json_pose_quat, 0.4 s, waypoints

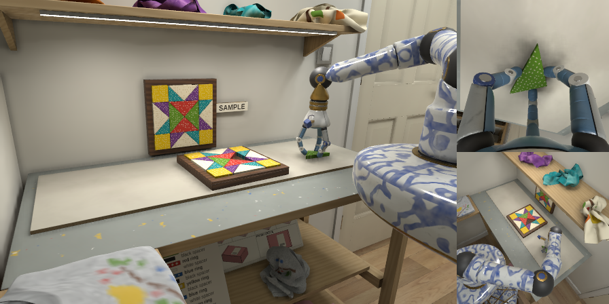R 535 -78 30, 0 0 -100, 100 -4 0, 43, tips 0 -29 146, 25 14 147, -26 15 147. Base. Camera -238 679 339, 84 -45 -29, -47 -88 2
{"arm": {"position": [0.535, -0.078, 0.030], "rotation": [0.002, 0.720, 0.694, 0.000], "gripper": 0.043, "thumb": [0.000, -0.029, 0.146], "index": [0.025, 0.014, 0.147], "middle": [-0.026, 0.015, 0.147]}, "base": [0.000, 0.000, 0.000]}

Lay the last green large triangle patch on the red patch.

{"arm": {"position": [0.540, -0.046, 0.070], "rotation": [0.002, 0.660, 0.751, 0.001], "gripper": 0.028, "thumb": [0.000, -0.026, 0.145], "index": [0.021, 0.012, 0.146], "middle": [-0.022, 0.012, 0.145]}}
